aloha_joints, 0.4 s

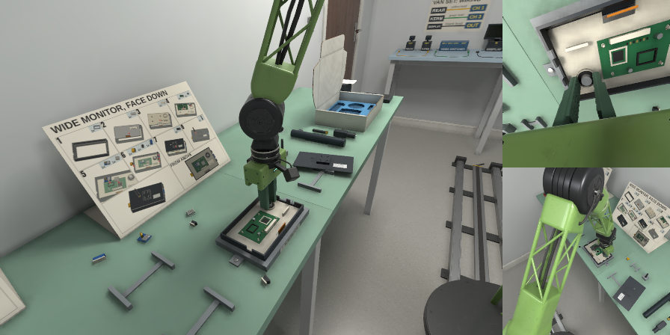R joints 6 44 116 1 20 26, 770 -79 822, 0 1 -100, 55 83 0, 23. Torso joints 637. Base. Camera 762 425 1246, 7 -85 -52, -100 -4 -8
[0.113, 0.770, 2.021, 0.014, 0.356, 0.458, 0.22, 0.637, 0.000, 0.000, 0.000]

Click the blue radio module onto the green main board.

[0.098, 0.754, 1.964, 0.001, 0.425, 0.460, 0.22, 0.636, 0.000, 0.000, 0.000]
